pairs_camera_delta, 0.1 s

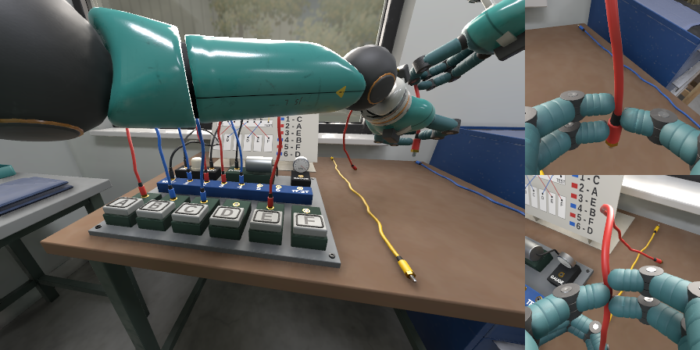R 308 -186 358, -32 25 91, 92 -14 36, 0, tips 0 -11 129, 12 5 130, -12 4 130. L 311 -76 354, 80 18 57, 56 11 -82, 5, tips 0 14 130, 12 -6 131, -12 -9 130. Base. Head 0 23. Camera 251, 0 -92 -39

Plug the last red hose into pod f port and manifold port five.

R: position x=+0 y=+0 z=+0 grip=+1 thumb thumb_x=+0 thumb_y=+6 thumb_z=-4 index index_x=+0 index_y=-5 index_z=-3 middle middle_x=+0 middle_y=-5 middle_z=-3 | L: position x=+0 y=+0 z=+0 grip=-5 thumb thumb_x=+0 thumb_y=-5 thumb_z=-3 index index_x=+0 index_y=+4 index_z=-2 middle middle_x=+0 middle_y=+2 middle_z=-1
